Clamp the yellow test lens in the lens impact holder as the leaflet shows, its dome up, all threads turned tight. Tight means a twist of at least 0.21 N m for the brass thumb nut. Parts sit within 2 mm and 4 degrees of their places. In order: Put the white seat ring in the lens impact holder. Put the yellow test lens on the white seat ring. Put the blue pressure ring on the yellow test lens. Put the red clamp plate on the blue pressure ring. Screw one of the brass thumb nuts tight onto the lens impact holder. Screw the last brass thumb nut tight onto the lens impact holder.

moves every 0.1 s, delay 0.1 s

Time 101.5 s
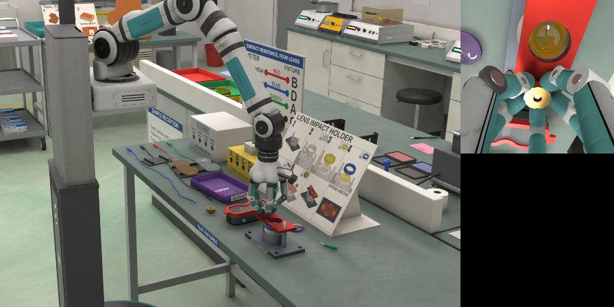C518 R530688695500600500406500534022t500482647i517495646m512516647r489516646l482494646e477547732

hold
hold
R499499501500500500500
hold
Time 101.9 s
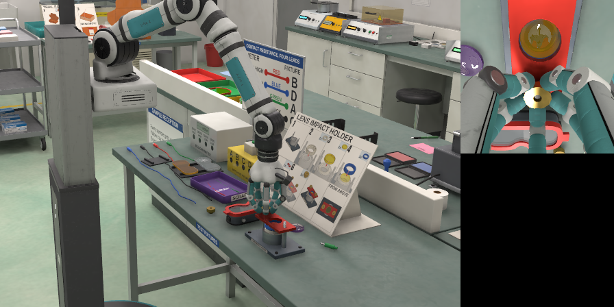C518 R530688696500600500408500539022t500482647i517495646m512516647r489516646l482494646e477547732

hold
Rt501510495i487504494m491489493r506490494l510504495
R499499501500500500500
hold
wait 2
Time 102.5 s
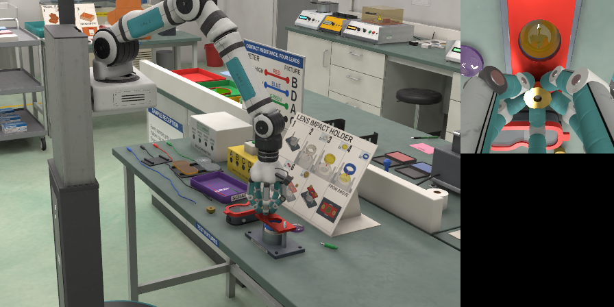C518 R530688695500600500408500539022t500482647i517495647m511516647r489516646l482494646e477547732

Rt501510495i488503494m491490494r506490495
R498499501500499500500t500505498i494502497m496495497r503495498l505502498
R498499502500497500500t500499500i499500500m500499500r501500500l500500501
R498499502500493500500i501500500m501500500r500501500l499500500
R498500501500487500500m500501500
R499500501500477500500t500500499i500500499m500501499r499501499l499500499
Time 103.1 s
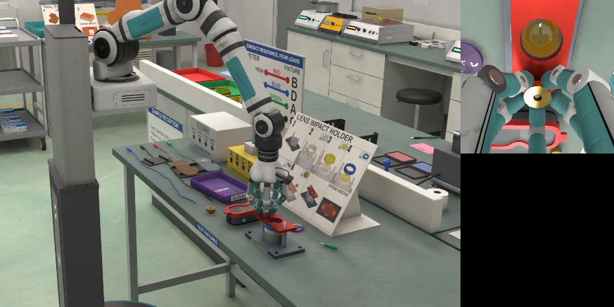C518 R530688696500600500405500532025t500480647i520495648m512517647r488516647l481493647e477547733

R499499501500466500500t500499499i501499499m501501499r499502499l499500499
R499499501500457500500t500495500i504497500m503503500r497504500l495499500
R499499501500451500500t500494499i504497499l496499500
R499499500500448500500t500497499i503498499m501501500l498500500
